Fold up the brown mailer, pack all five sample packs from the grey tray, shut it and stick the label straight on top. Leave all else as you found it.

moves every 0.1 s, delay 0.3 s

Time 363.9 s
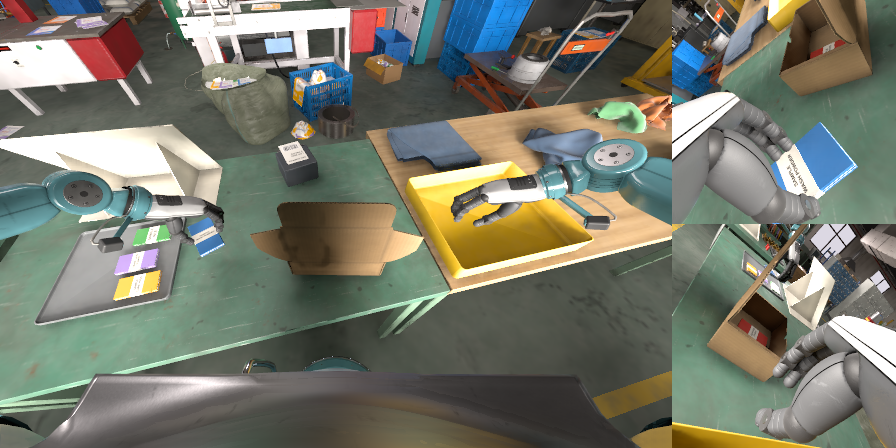C554 R570602327474597505405474517035t515522624i521572625m504572625e624549257 L418613326500600501417501444050t516490625i521425625m504425625e361542254 E500554

L542499510500518500500
L542499510500518500500
L542498510500518500500e528504536
L543498510500518500500e531503535
L544500508500515500500e532504531
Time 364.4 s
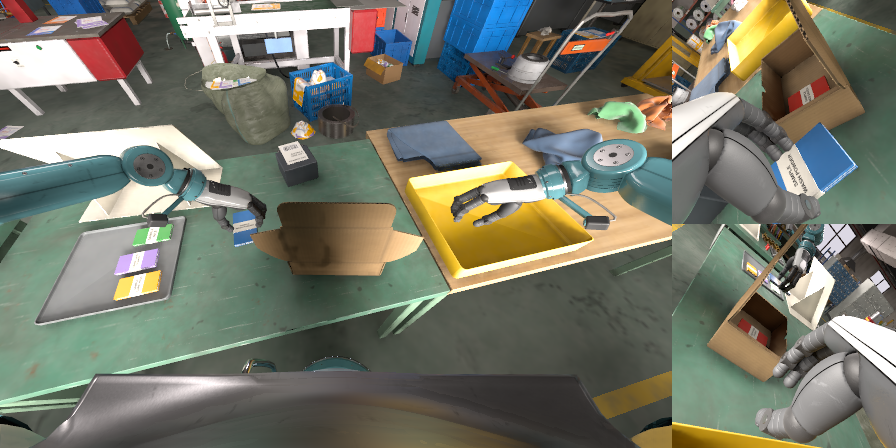C554 R570602327474597504405474517035t515522624i521572625m504572625e624549257 L441612332500600500403500475050t516490625i521425625m504425625e371545274 E500554

L546503504500510500500e533506527
L549506499500505500500e531505523
L551508496e531504520
L551510495e533504519
L549509495501500499500e534505517
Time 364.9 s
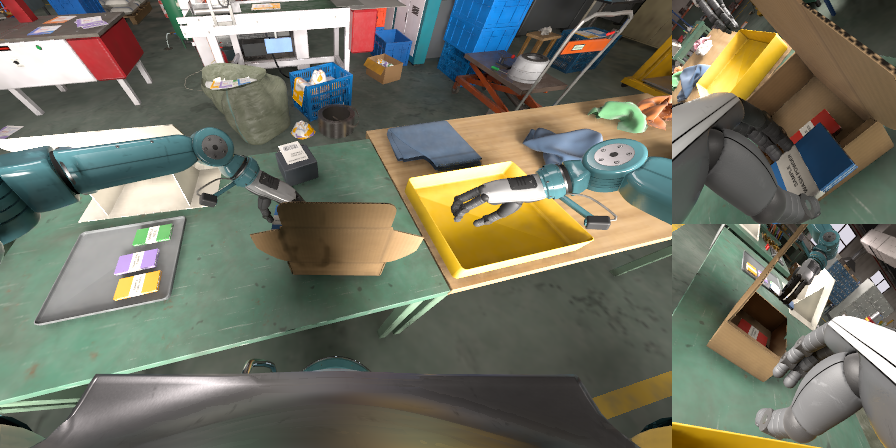C554 R570602327474597505405474517035t515522624i521572625m504572625e624549257 L465613335500600499400500501050t516490625i521425625m504425625e388547292 E500554

L533506496
L513502498
hold
hold
L500500500
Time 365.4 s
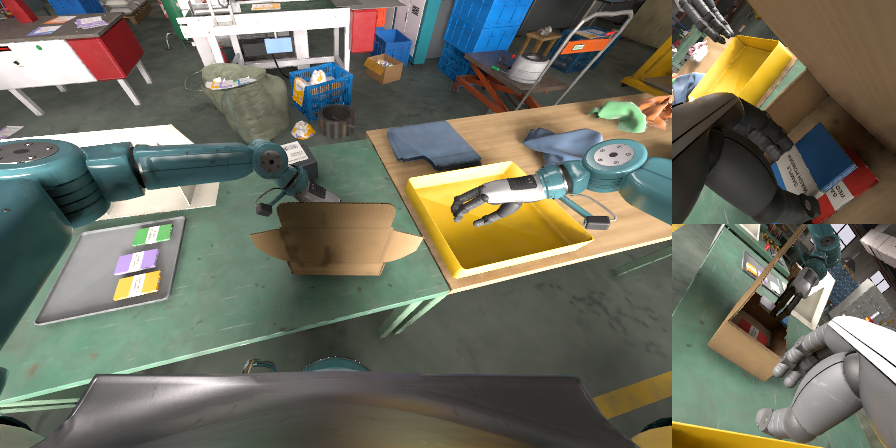C554 R570602327474597504405474517035t515522624i521572625m504572625e624549257 L488617333500600500400500502050t516490625i521425625m504425625e404550301 E500554

hold
L501506500
L503523499
L505536498
L506540498
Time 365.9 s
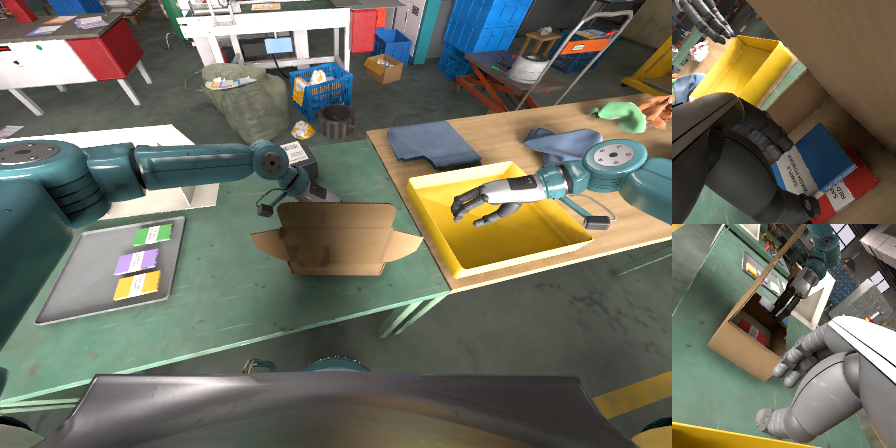C554 R570602327474596504405474517035t515522624i521572625m504572625e624549257 L488617333500600500400500502050t516490625i521425625m504425625e405550301 E500554

L505535498e512518499
L503525499
L501515500
L500507500
hold
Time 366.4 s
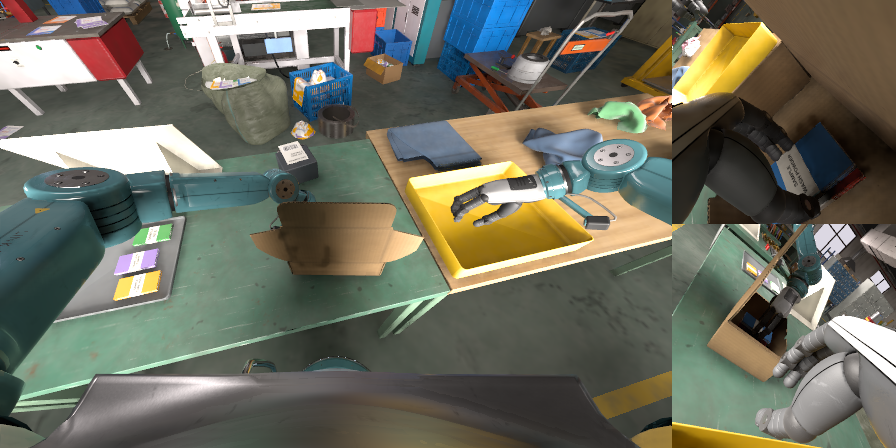C554 R570602327474597504405474517035t515522624i521572625m504572625e624549257 L490635332500600500400500502050t516490625i521425625m504425625e410560300 E500554

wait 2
Lt501485499i499509499m500506499
Lt500497500i500501500m500501500
Lt500501500i500499500m500499500
Lt500501500i500499500m500498500
Lt500501500i500498500m500498500
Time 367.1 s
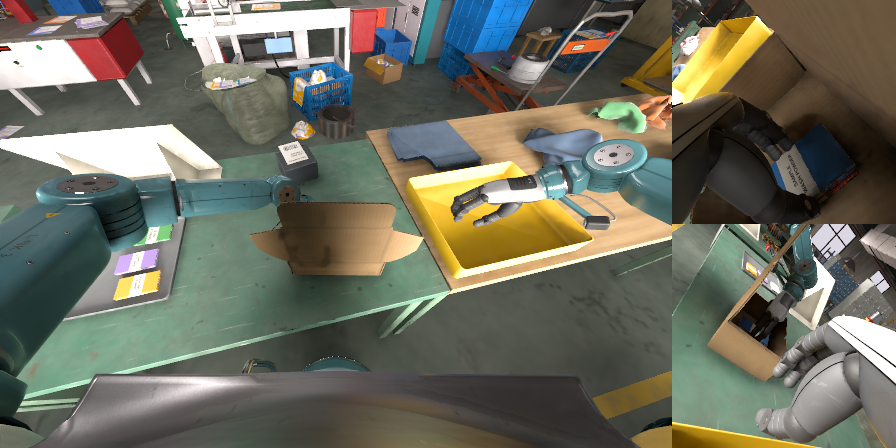C554 R570602327474597505405474518035t515522624i521572625m504572625e624549257 L490638332501600500400500502051t516490625i521425625m504425626e411562300 E500554

Lt500502500i500498500m500497500
Lt500506500i500490500m500490500
Lt499505500i500490500
Lt499502500
Lt499498500
hold
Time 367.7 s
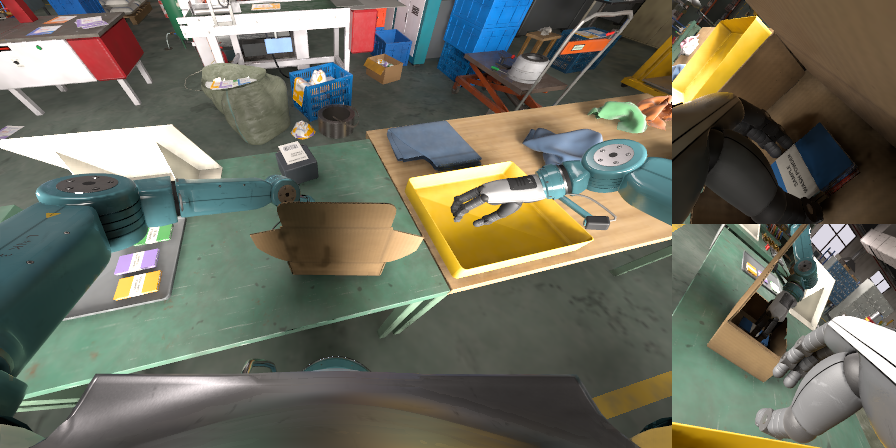C554 R570602327474596504405474517035t515522624i521572625m504572625e624549257 L490638332500600500400500502064t516496625i521417626m504417626e411562300 E500554

hold
L500494500
L499479500t500499500
L497463502
L494453503e487472503
L485456504e483473500
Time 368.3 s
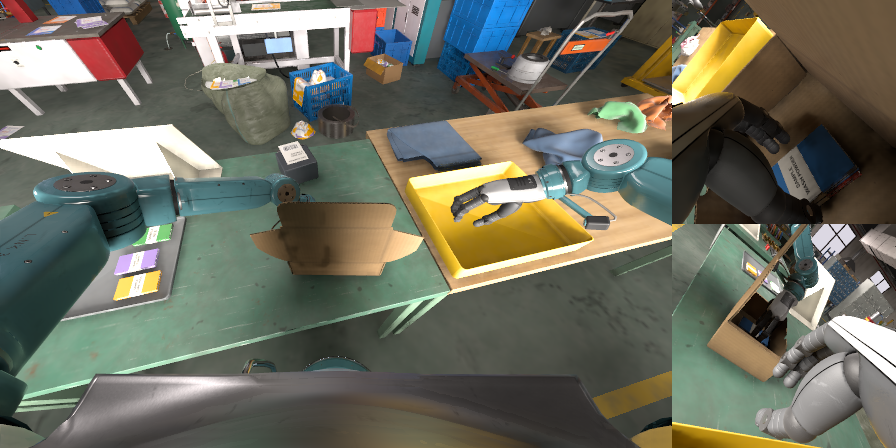C554 R570602327474596504405474517035t515522624i521572625m504572625e624549257 L490636332500600500400500502068t515495625i521412625m504413626e411561300 E500554

L469470505e474482493
L455483505
L449488505
L449491505499499501500
L453493504499496501500
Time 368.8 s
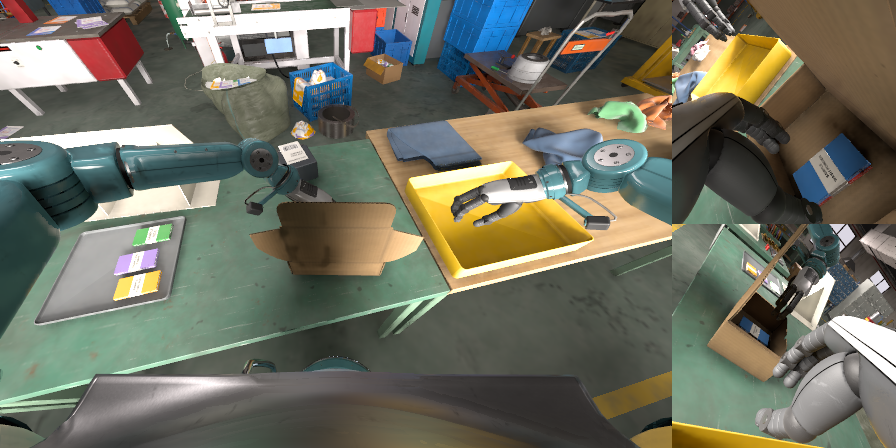C554 R570602327474596504405474518035t515522624i521572625m504572625e624549257 L480615334500600501400500502067t515495625i521412625m504413626e401549299 E500554

L457496504500492500500e474494480
L462499503500487500500e476493480
L466501502500483500500e478494479
L468502501500482500500
L468502501500481500500
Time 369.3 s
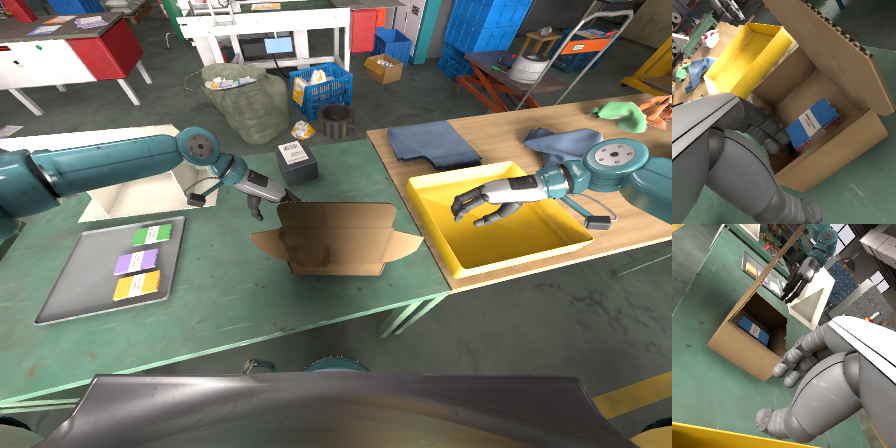C554 R570602327474596505405474518035t515522624i521572625m504572625e624549257 L455611337500600501400500493067t515495625i521412625m504413626e384547289 E500554

L468502502500481500500
L468501502500482500500
L468501501500482500500
L468501502500481500500
L468502502500481500500
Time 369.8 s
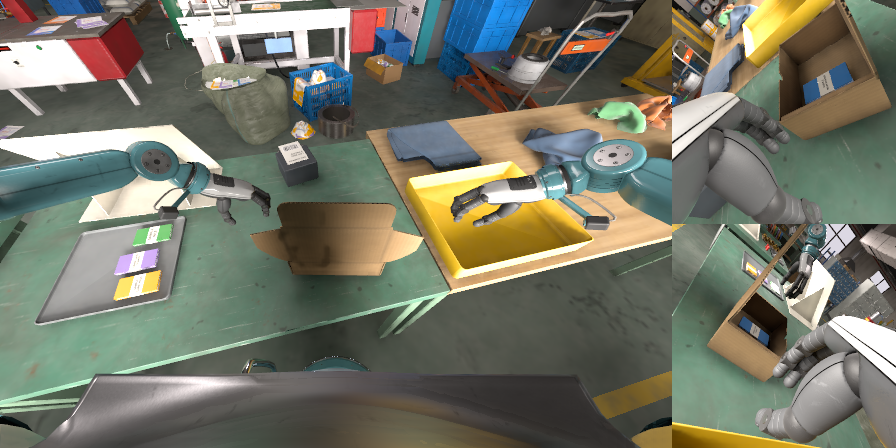C554 R570602327474596504405474517035t515522624i521572625m504572625e624549257 L437612338501600501409501459067t515495625i521412625m504413626e373545277 E500554

L468502502500482500500
L468501501500482500500
L468501501501482500500
L468501501501482500500
L468502502500481500500e494495486
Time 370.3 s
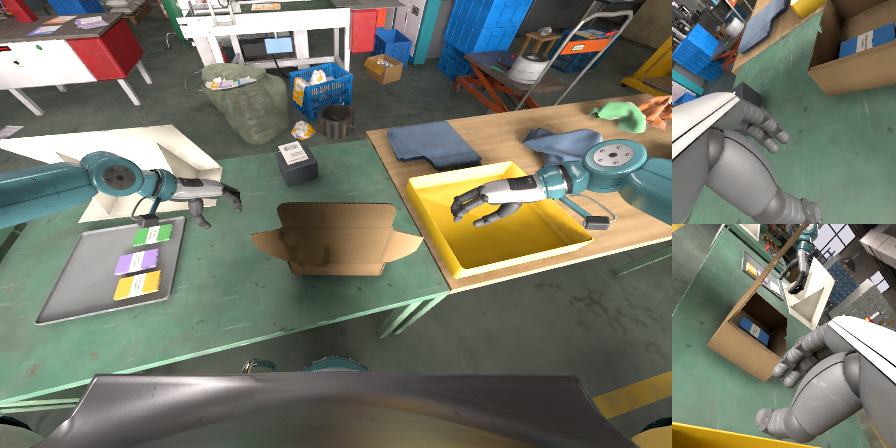C554 R570602327474596505405474517035t515522624i521572625m504572625e624549257 L420613339501600501428501431067t515495625i521412625m504413626e366543266 E500554

L468501502500481500500
L468501502500482500500
L468501502500482500500
L467501502501481501500
L468502501501481501500
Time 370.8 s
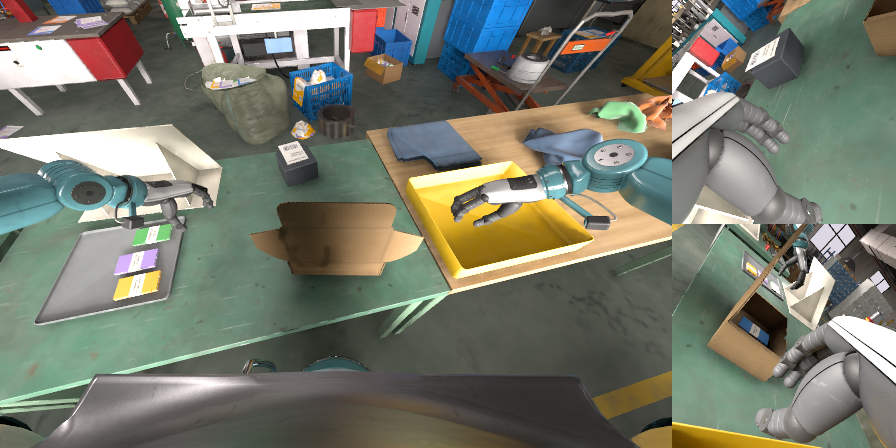C554 R570602327474596505405474518035t515522624i521572625m504572625e624549257 L402614339501600501456502410067t515495625i521412625m504413626e362541257 E500554

L468502501500482500500
L468501502500482500500
L468501502500481500500
L468501501500481500500
L467504502500483500500
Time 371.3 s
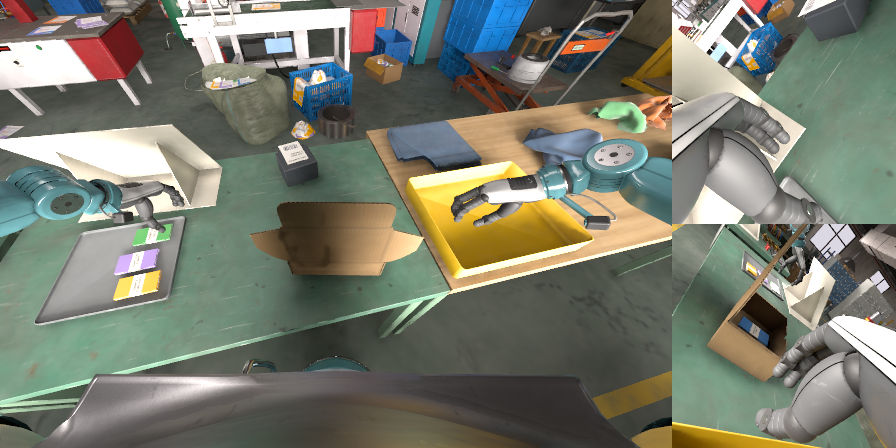C554 R570602327474596505405474517035t515522624i521572625m504572625e624549257 L385614340500600502490502401067t515495625i521412625m504413626e360541251 E500554

L467510502500486500500
L466519502501490500500
L465529503501495501500
L470530502
L483517501
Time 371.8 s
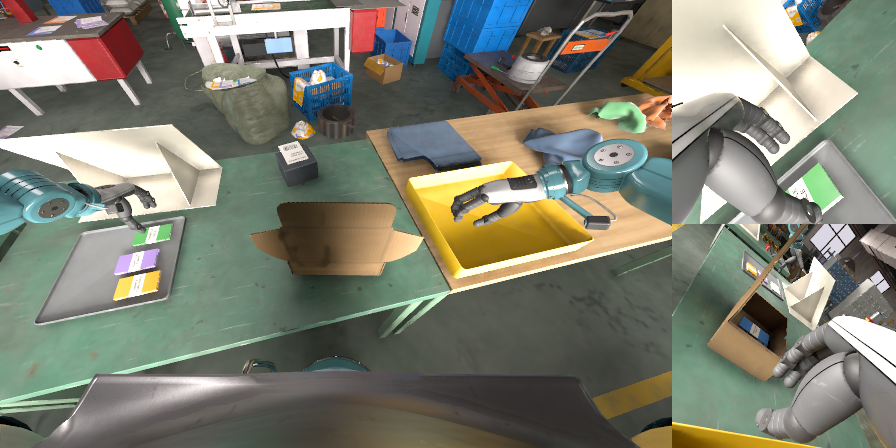C554 R570602327474596505405474517035t515522624i521572625m504572625e624549257 L367618341500600502520502402067t515495625i521412625m504413626e360542250 E500554

hold
L500500500
hold
L500505501e501499504
L501517501500499500500e503504510
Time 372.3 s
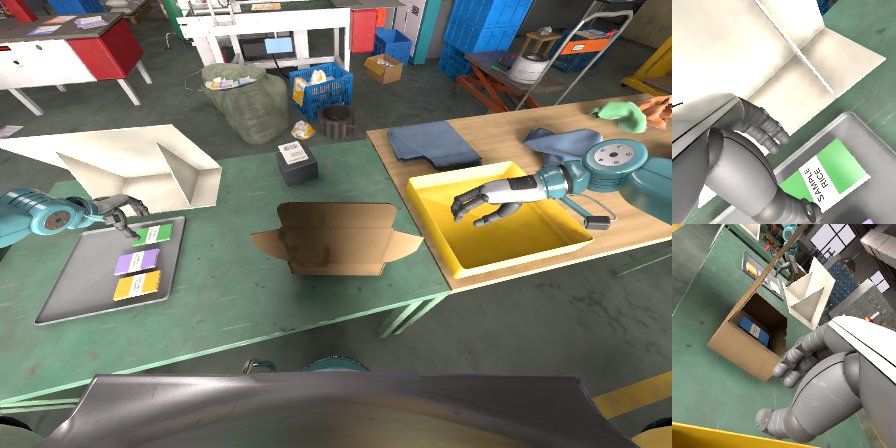C554 R570602327474597505405474517035t515522624i521572625m504572625e624549257 L357627342500600503523503403067t515495625i521412625m504413626e361545254 E500554

L502525501e505508512
L501523500
L500516499
L500513499
L500511500
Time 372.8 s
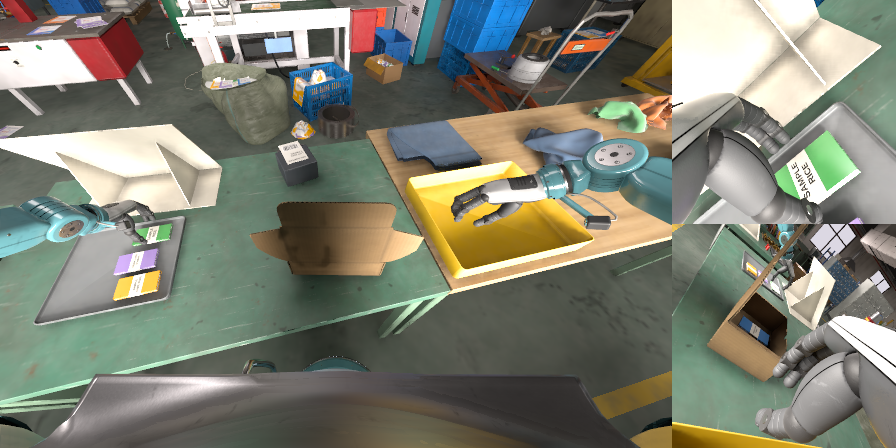C554 R570602327474597505405474517035t515522624i521572625m504572625e624549257 L357635342499600503524503403067t515495625i521412625m504413626e363546257 E500554

L500506500
L500502500
hold
hold
Lt500496500i500504500m500505500
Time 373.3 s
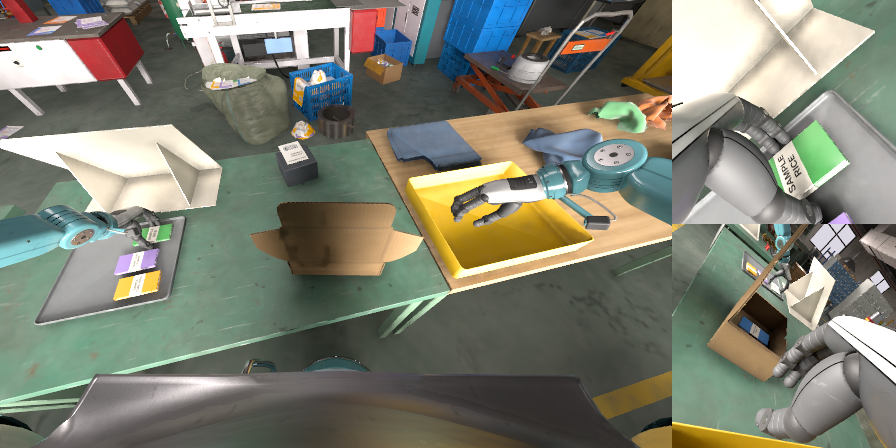C554 R570602327474596505405474517035t515522624i521572625m504572625e624549257 L357640342499600503524503403067t515495625i521412625m504413626e364549259 E500554

L500502500500500500500t500490500i500510500m500510500
Lt500489500i500511500m500511500
Lt501488500i500505500m500506500
Lt501497500i500502500m500502499
Lt502481498i500511498m501506498
Lt503466493i499522495m501512496
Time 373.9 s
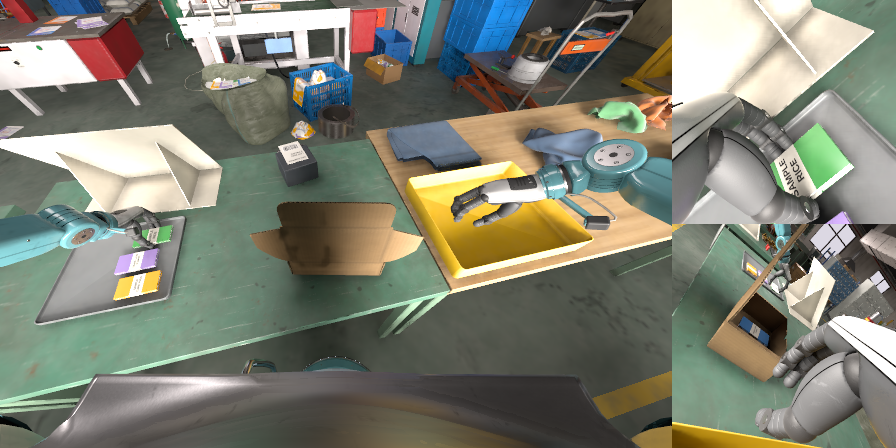C554 R570602327474596505405474517035t515522624i521572625m504572625e624549257 L357640342500600502524502403054t514490625i521422626m504422626e364549260 E500554

Lt504458489i499525493m500514496
Li499524494
Li499525494m500515497
Lt503463491i500523495m501514497
Lt502468493i500520496m501512498
Lt502474495i500517497m501510498
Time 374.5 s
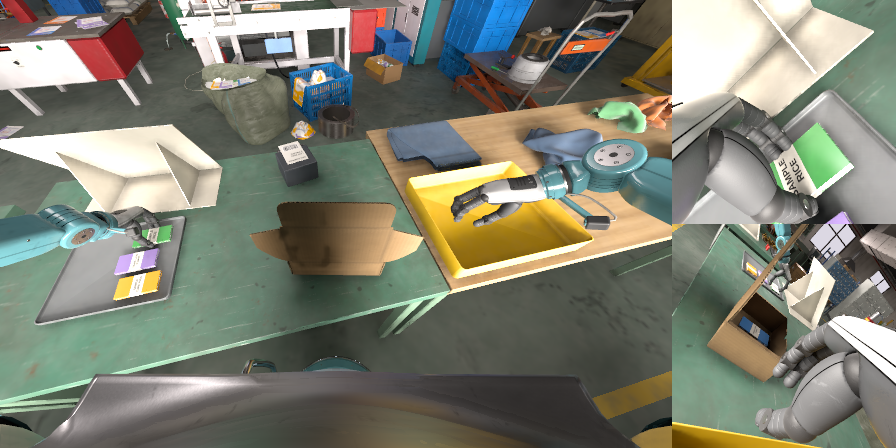C554 R570602327474596505405474517035t515522624i521572625m504572625e624549257 L357640342500600502524502403050t515488624i521424625m504423625e364549260 E500554

L499496500t501482497i499511498m500507498
L499482500t501487499i499508499m500506499
L503466501t500488499i500507499
L513456499t501485499i500509499
L521456498500501500500t501477497i500513498m500508498
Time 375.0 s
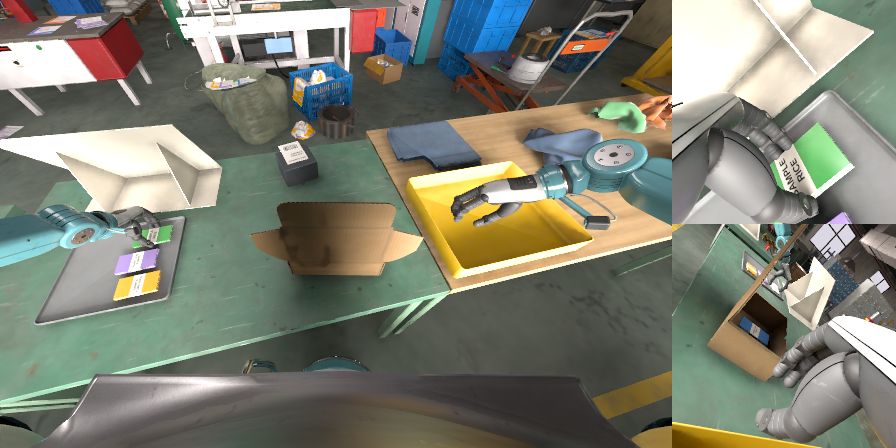C554 R570602327474597504405474517035t515522624i521572625m504572625e624549257 L357639342500600502524502403050t515489624i521423625m504423626e364549259 E500554

L525464498500505500500t502471495i499517497m500510497
L528476499500510500500
L531488499499514500500t502472495
L533495498499518500500t502473496i500516497
L534498498500519499500
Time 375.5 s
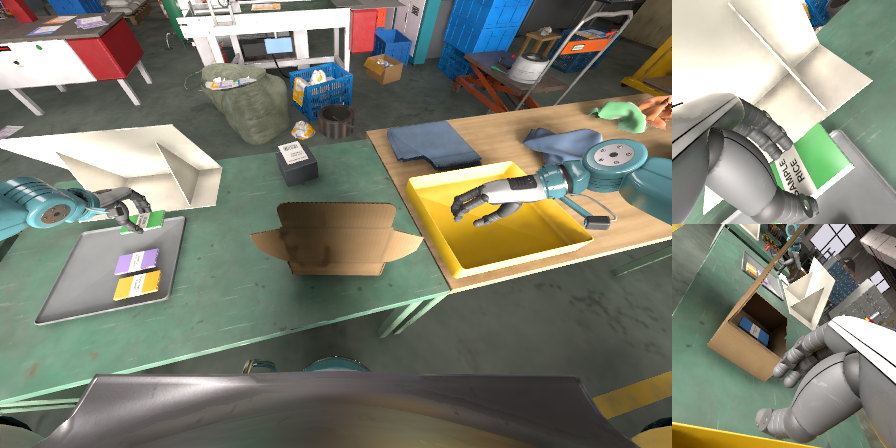C554 R570602327474596505405474517035t515522624i521572625m504572625e624549257 L365619342499600503521503402050t515489624i521424625m504423626e360542251 E500554

L534499498500519499500t501475496i500515497m500509498
L534499498499519500500
L534499498499519500500t501476496i499514497
L533498498500518500500i499513497m500508498e503499511
L533498498500518500500t501477497e503497511
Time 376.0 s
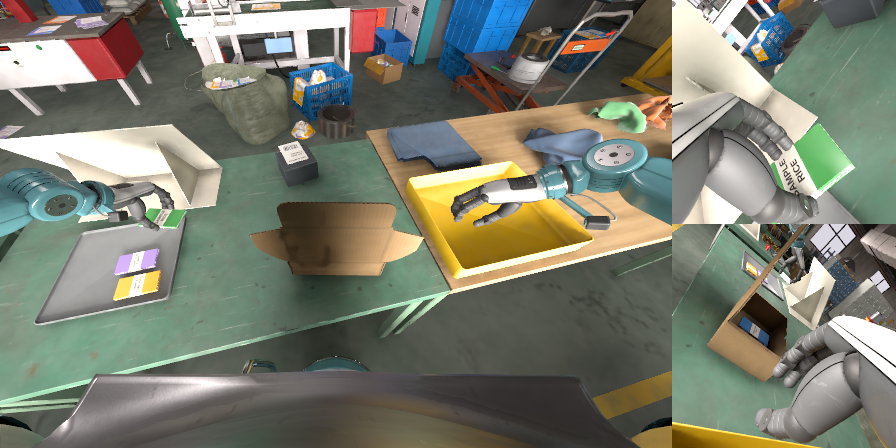C554 R570602327474597504405474517035t515522624i521572625m504572625e624549257 L383615341500600503489502401050t515489624i521424625m504424625e360542251 E500554

L533498499500519500500
L534499498499519500500t502475496i500515498m501509498
L534498498499518500500t502474496
L533498498500518499500
L533498498500519499500t501475496
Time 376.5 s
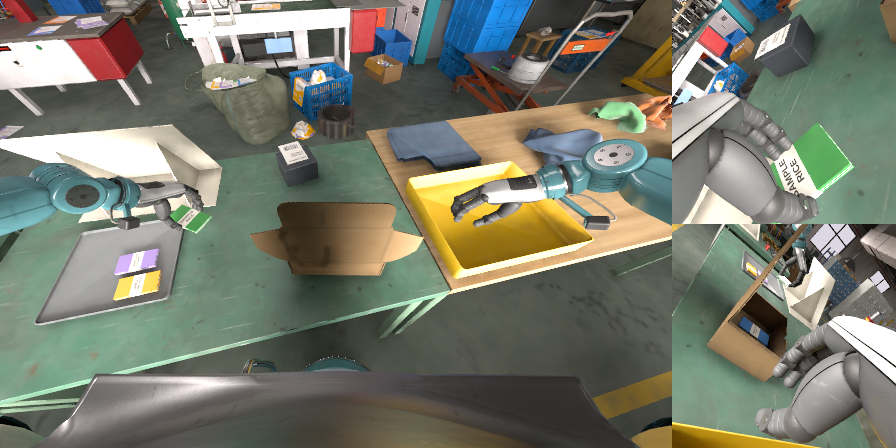C554 R570602327474597505405474517035t515522624i521572625m504572625e624549257 L401614340500600502455502411050t514489624i521424625m504424626e362541256 E500554

L533499498499519500500t501476496i499514497m500509498
L534499498499519500500
L534498499500518500500t502477497i500513497
L533498499500518500500m500508498e511500520
L533498498500519500500e513500522
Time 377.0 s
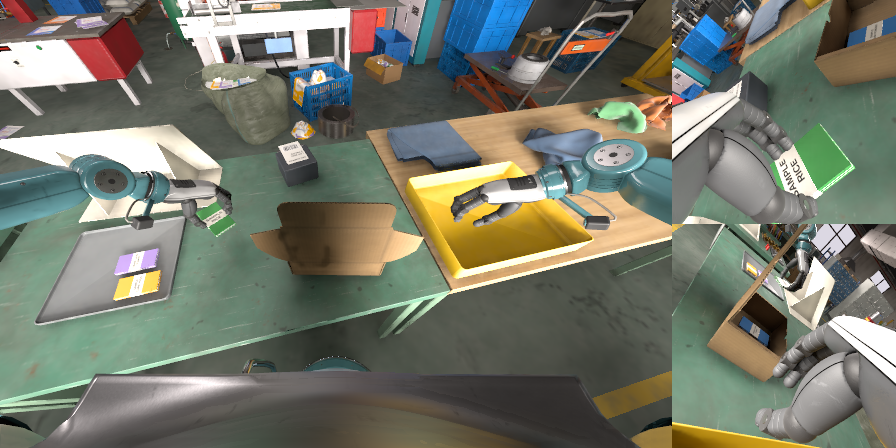C554 R570602327474597504405474517035t515522624i521572625m504572625e624549257 L419614338500600501427501431050t514489624i521424626m504423626e365543265 E500554

L533498498500519500500t502475496i499514497m500509498
L533498498500518500500
L533498498499518500500
L534498498499518500500
L534498498500519500500
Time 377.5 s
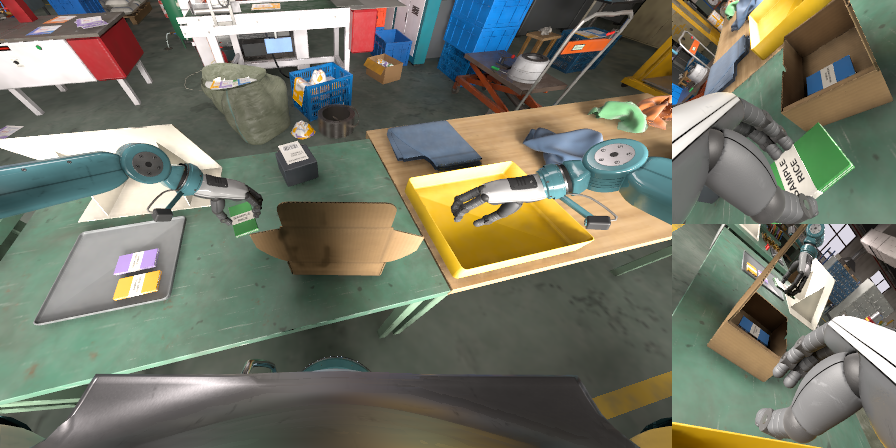C554 R570602327474597504405474517035t515522624i521572625m504572625e624549257 L437612337500600501408501461050t515489624i522424625m504423626e372544276 E500554

L535499498500517500500e524502523
L538502497500513500500e526502523
L543504497500509500500e527502521
L548507496
L551509495
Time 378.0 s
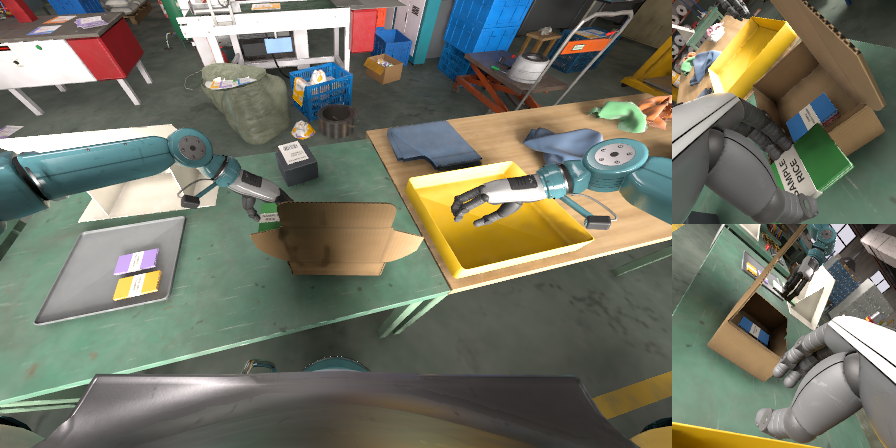C554 R570602327474597505405474517035t515522624i521572625m504572625e624549257 L456611336500600500400500494050t515489624i521424625m504423626e383546288 E500554

L552510494
L544509495
L524505497
hold
L499499500
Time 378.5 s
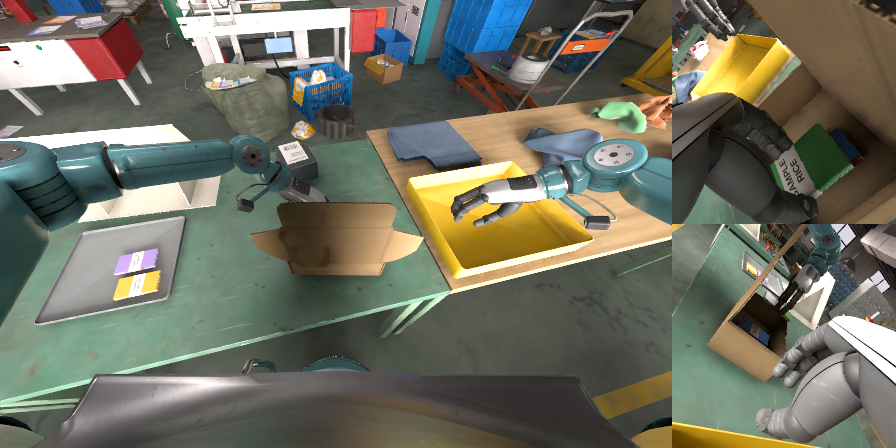C554 R570602327474597504405474517035t515522624i521572625m504572625e624549257 L482616334500600500400500502050t515489624i521424625m504423626e400549299 E500554

hold
hold
L503516499e505505501
L505532498e510514501
L506537498
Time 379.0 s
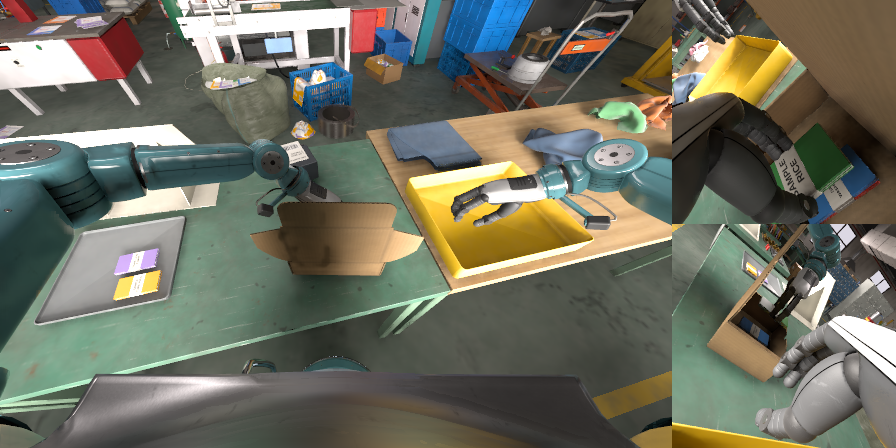C554 R570602327474597505405474517035t515522624i521572625m504572625e624549257 L488617333500600500400500502050t515489624i521424625m504423626e405550301 E500554

L505532498
L503524498
L500517500
L500509500
hold
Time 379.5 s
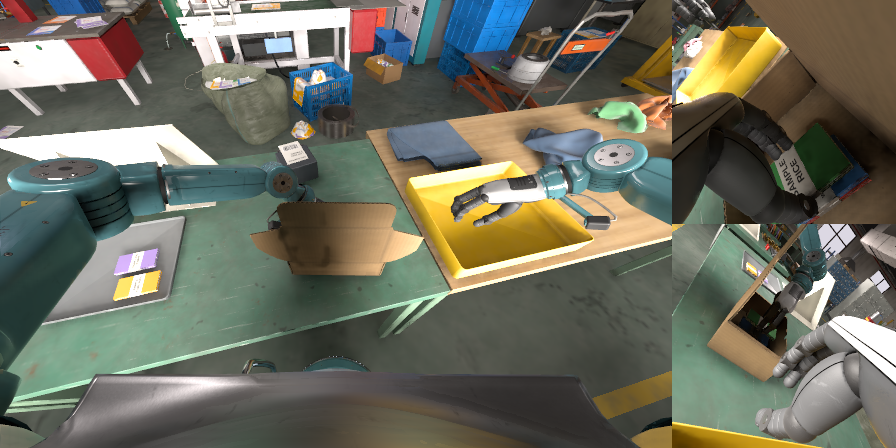C554 R570602327474597504405474518035t515522624i521572625m504572625e624549257 L490631332500600500400500502050t515489624i521424625m504423626e409557301 E500554

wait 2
Lt501481497i500511498m500507498
Lt500493500i500504500m500502500
Lt500501500i500499500m500499500
Lt500501500
Lt500501500i500498500m500498500
Lt500502500i500498500m500497500
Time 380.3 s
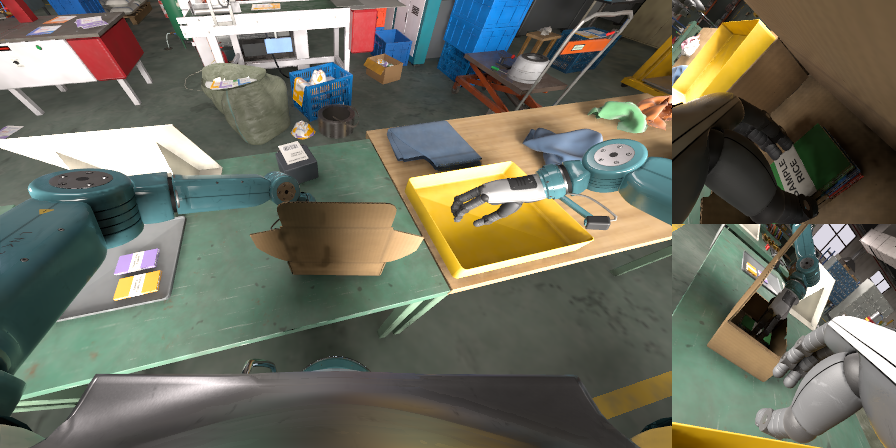C554 R570602327474597505405474517035t515522624i521572625m504572625e624549257 L490635332500600500400500502053t514491624i521423625m504423626e410560300 E500554

Lt500505500i500493500m500493500
Li500493500m500492500
Lt501501500
Lt501498500m500498500
Li500499500
hold
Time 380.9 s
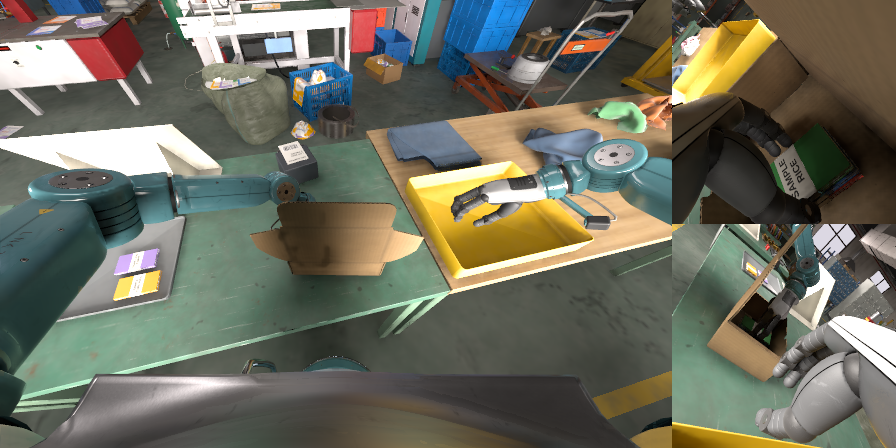C554 R570602327474597505405474517035t515522624i521572625m504572625e624549257 L490635332500600500400500502064t514495624i521416625m504416626e410560300 E500554

L500497500t500499500
L499484501
L496468502e491479503
L491458504e486473502
L485457504e482475499
L470469505e474483492
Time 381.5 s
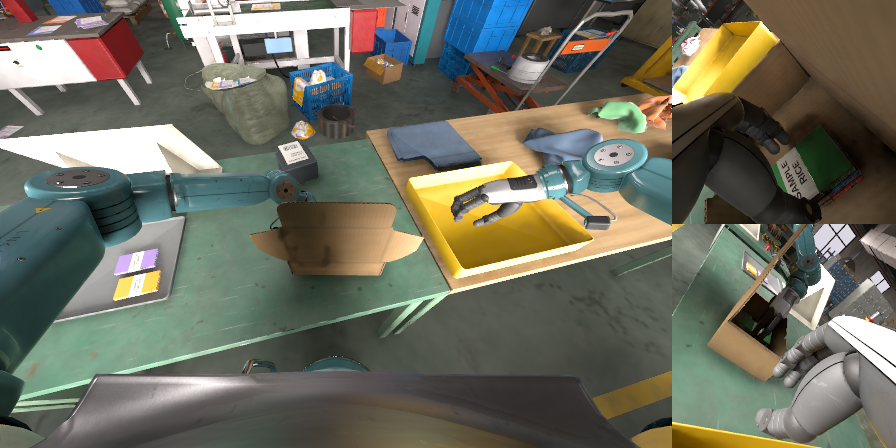C554 R570602327474596504405474517035t515522624i521572625m504572625e624549257 L490632332500600500400500502064t515493624i521414625m504414626e409559300 E500554

L455483506
L448490505
L448491504
L454493501499496500500e471494480
L460496497500491501500
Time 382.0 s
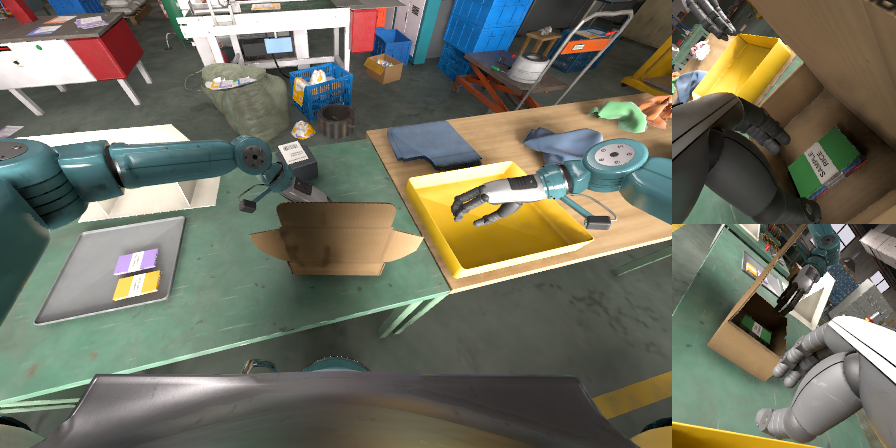C554 R570602327474596505405474517035t515522624i521572625m504572625e624549257 L477615334500600500400500502064t515493624i521414625m504414626e397548298 E500554

L466499494500486501500
L469501491500483500500
L471501489500481500500
L472501489500481500500
L472501490500482500500
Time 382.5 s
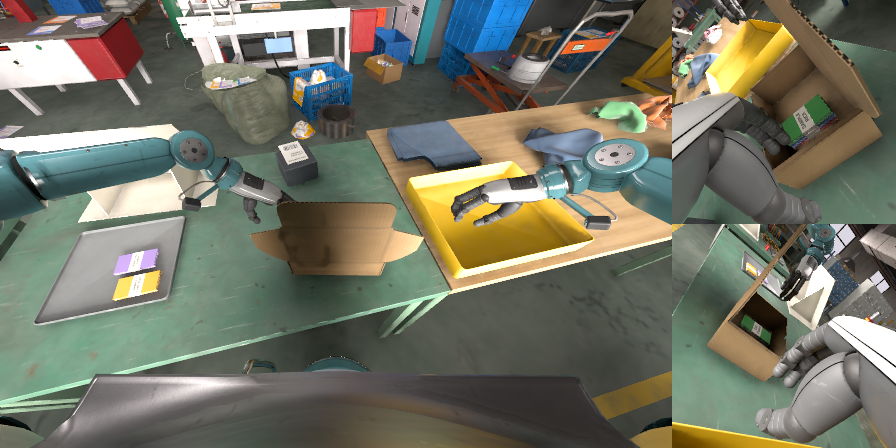C554 R570602327474596505405474517035t515522624i521572625m504572625e624549257 L453611334500600500401500489064t515493624i521414625m504414626e381545286 E500554

L471502489500482500500
L471502489500482500500
L471502489500482500500e485494471
L472502489500481500500e487494471
L472501490500481499500
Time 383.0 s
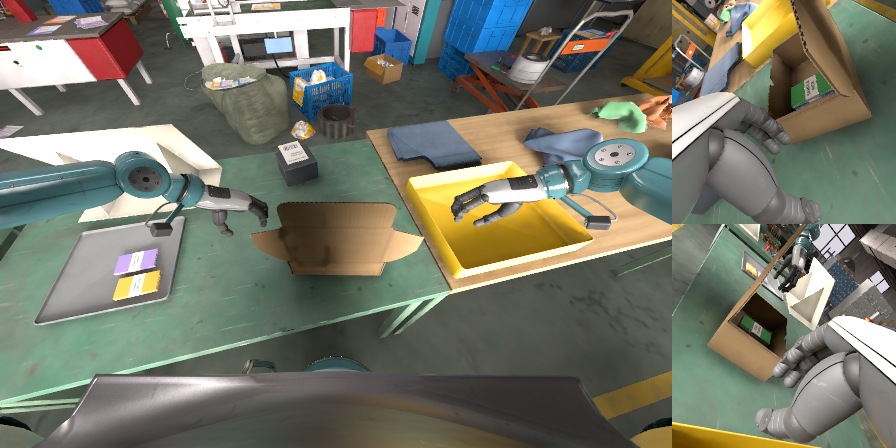C554 R570602327474596505405474517035t515522624i521572625m504572625e624549257 L438612328500600501410501456064t515493624i521414625m504414626e368543270 E500554

L471501489500482500500
L471501489500482500500
L472501489500482500500
L472502489500481500500
L471502490500481500500
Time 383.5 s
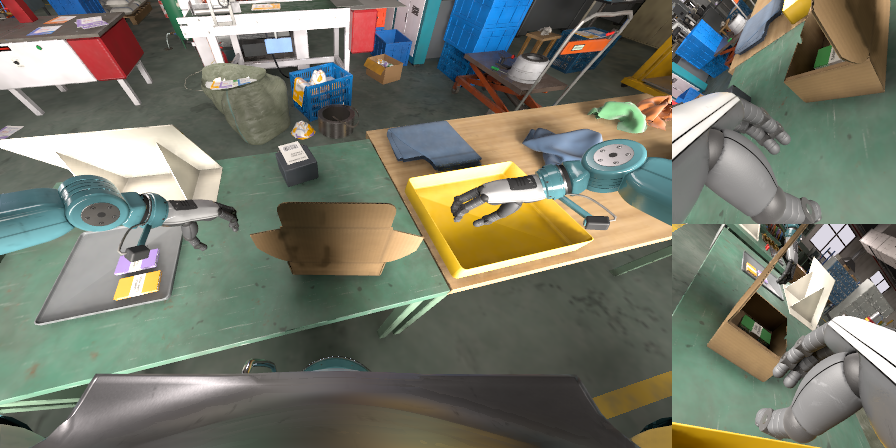C554 R570602327474596505405474517035t515522624i521572625m504572625e624549257 L422613323500600501431501428064t515493624i521414625m504414626e361541253 E500554

L471501490500482500500
L471501489500482500500
L471501489500481500500
L471502489500481500500
L472502490500482500500
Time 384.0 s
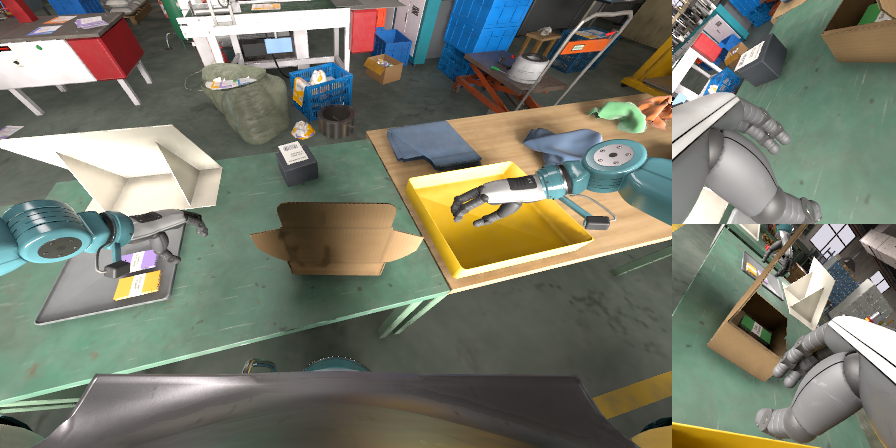C554 R570602327474596504405474517035t515522624i521572625m504572625e624549257 L406614317500600502460502408064t515493624i521414625m504414626e358540238 E500554

L472501490500482500500e500500480
L471501489500482500500e501501480
L472502489500481500500e501501481
L471503489500482500500
L470508490500485501500
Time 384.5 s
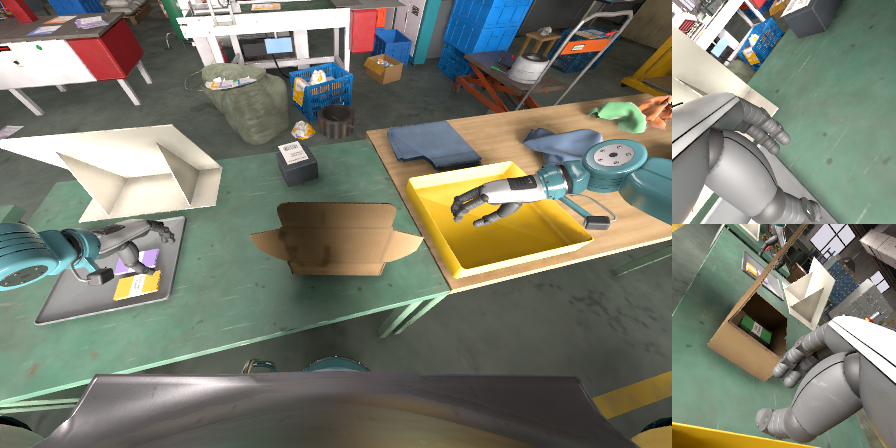C554 R570602327474596505405474518035t515522624i521572625m504572625e624549257 L391614311500600502494502400064t515493624i521414625m504414626e358538226 E500554

L469515491500488501500
L467526492
L467532492500498500500
L479522495
L493508498
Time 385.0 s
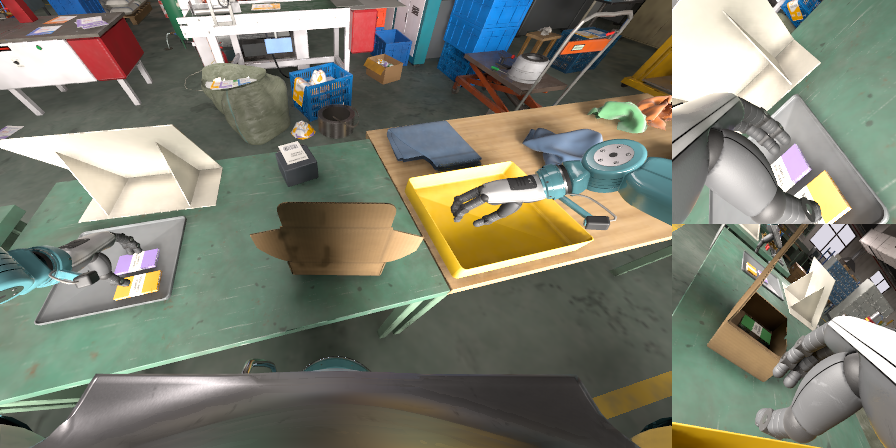C554 R570602327474596505405474518035t515522624i521572625m504572625e624549257 L375618306499600502524502403064t515493624i521414625m504414626e359538219 E500554

hold
hold
hold
hold
L501513500
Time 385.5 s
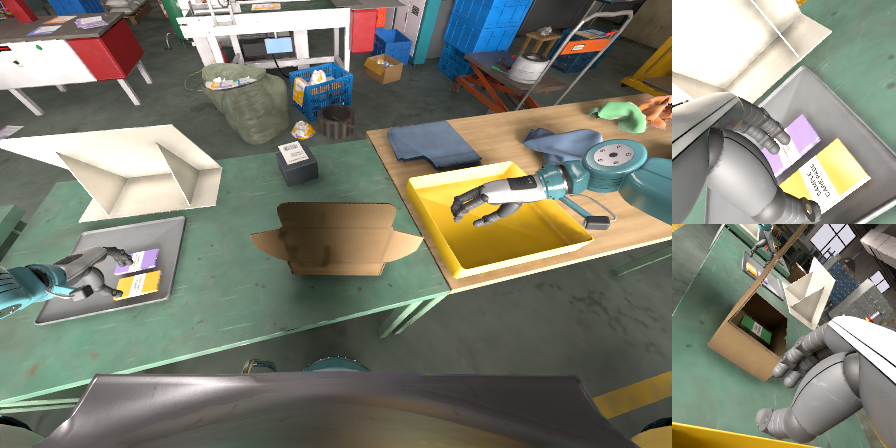C554 R570602327474596504405474517035t515522624i521572625m504572625e624549257 L365627303499600502525502403064t515493624i521414625m504414626e359538220 E500554

L501525500
L501524500
L501517500
L500514499
L500512500
L500508500
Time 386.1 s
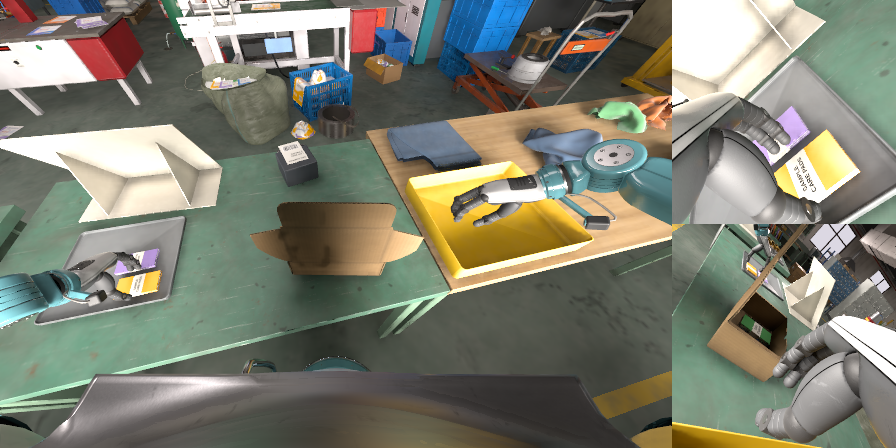C554 R570602327474597504405474518035t515522624i521572625m504572625e624549257 L366635303499600502525502403064t515493624i521414625m504414626e358540225 E500554

hold
hold
hold
Lt501497500i500503500m500503499
Lt501491500i500508500m500509499
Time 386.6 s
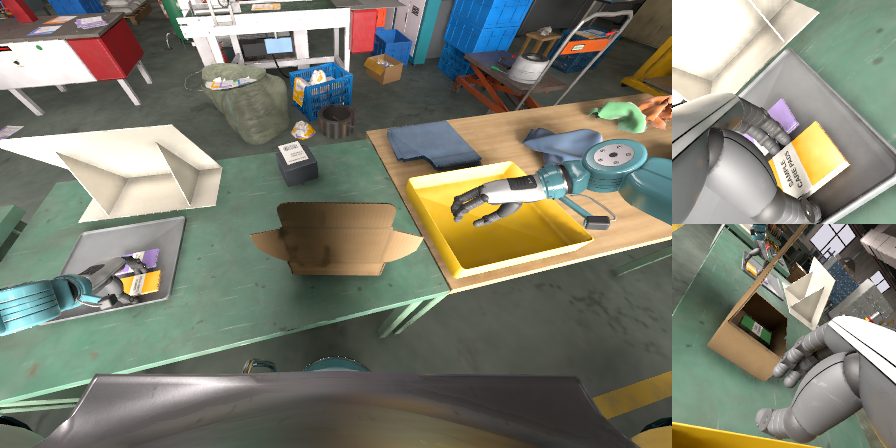C554 R570602327474596505405474517035t515522624i521572625m504572625e624549257 L366640304500600502525502403065t515493624i521414625m504414626e358541229 E500554

Lt501496500i500502500m500501500
Lt501482499i500510500m500504500
Lt503466494i499518497m500509498
Lt504455488i499526494m500515497
Li499526494
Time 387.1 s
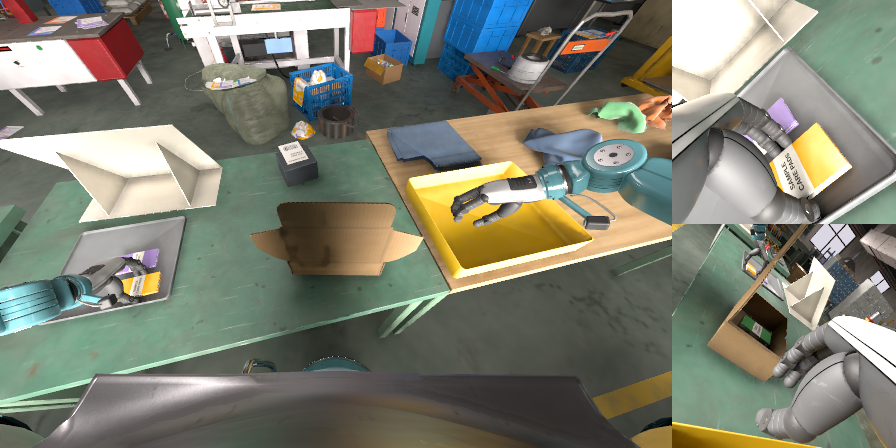C554 R570602327474596505405474517035t515522624i521572625m504572625e624549257 L366640303500600502525502403058t515492624i521419625m504419625e358541229 E500554

Lt504458487i499528492m501515496
Lt504461489i499527494m501514497
Lt503465491i500523495m501512497
Lt502470493i500519496m500510498
L499499500t502477496i500514498m500508499
Re500501500 L499486500t501482497i499511498m500506499e500493492
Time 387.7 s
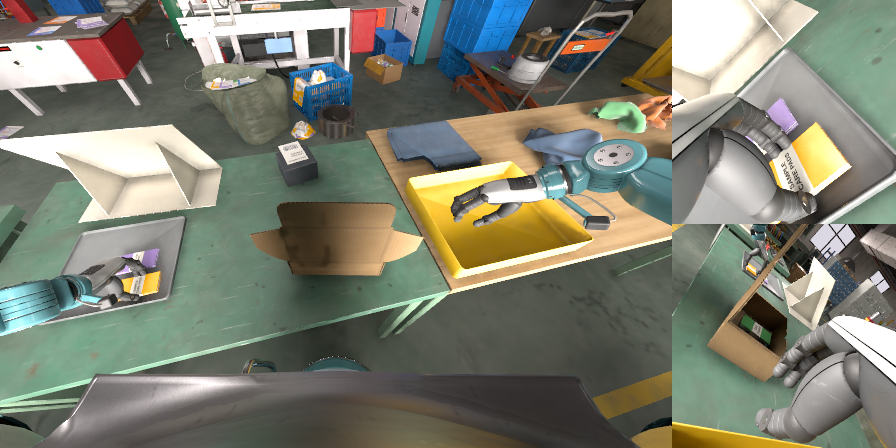C554 R570602327474596505405474517035t515522624i521572625m504572625e624549257 L366640303500600502525502403050t515486624i521422625m504421625e358541229 E500554

L501470500t501484498i499510499m500506499
L510458501t501485498i500509499m500506499
L518454505t501480497i500513498m500507499
L524462507500504500500t502472495i500518497m500510498
L526473508500509500500t502469493i499521496m501511498
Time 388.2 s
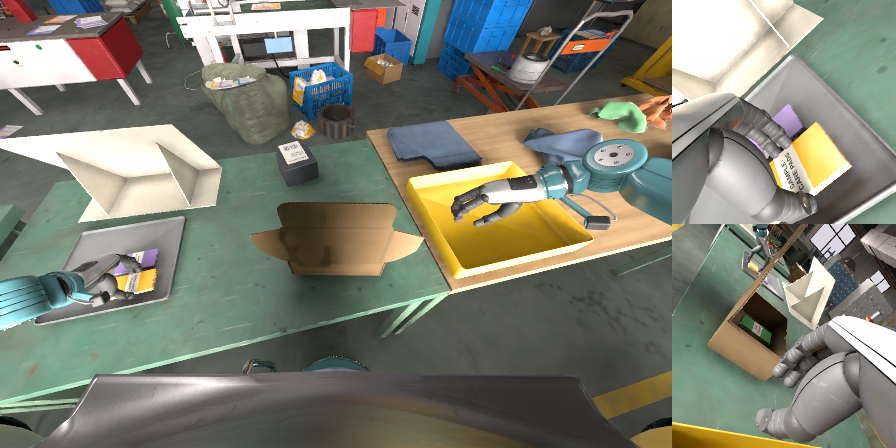C554 R570602327474597504405474518035t515522624i521572625m504572625e624549257 L366634303499600502526502403051t515487624i521421625m504421625e358539225 E500554

L528485509500514500500t502469493
L530494510500517500500
L530498511500518500500t502470493i499520496
L530498512500519500500t503471494i499519497
L531499511499519500500t502473495i499518497m500510498
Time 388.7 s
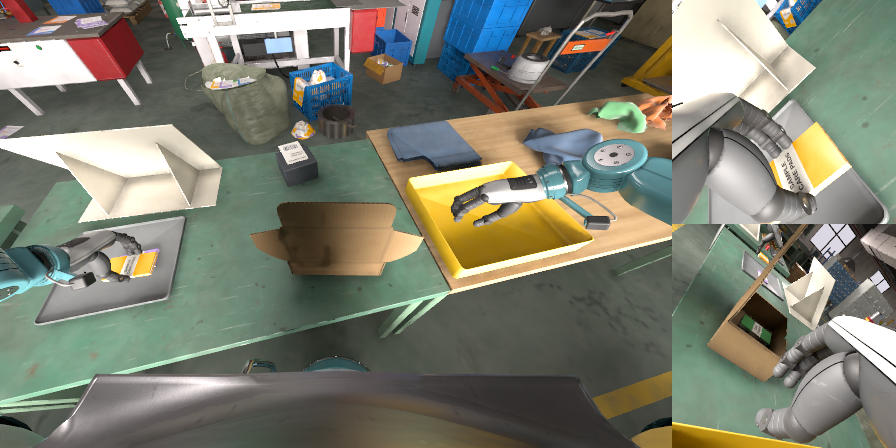C554 R570602327474597504405474517035t515522624i521572625m504572625e624549257 L379616307499600503514503401050t515486624i521422625m504421626e359535221 E500554

L531499511499519500500t502474495i500517497m500509498
L530498511500519499500t502475495i500516497
L530498511500519499500t502477496i500515497m500508498
L530498511500518500500t502478496
L530499511500518500500i499514497
